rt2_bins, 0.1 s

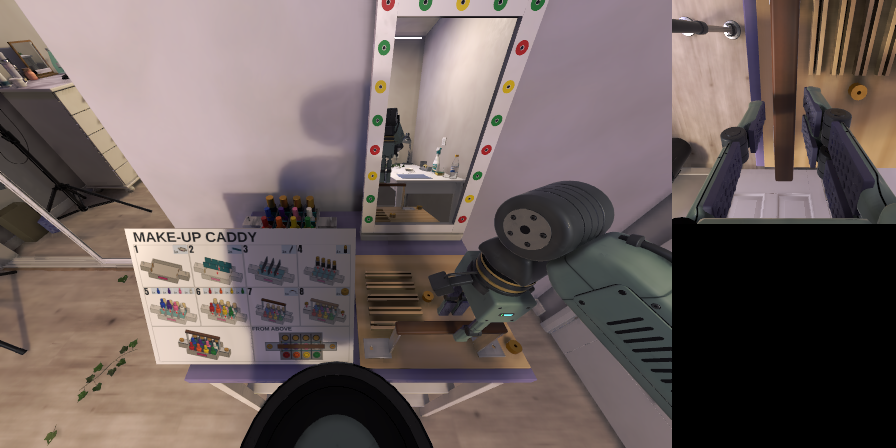R 406 -214 154, 0 0 -100, 100 2 0, 33. Base. Camera 238 0 554, 72 0 -70, 1 -100 0

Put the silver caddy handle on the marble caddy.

0 128 128 123 128 128 128 184 128 128 128
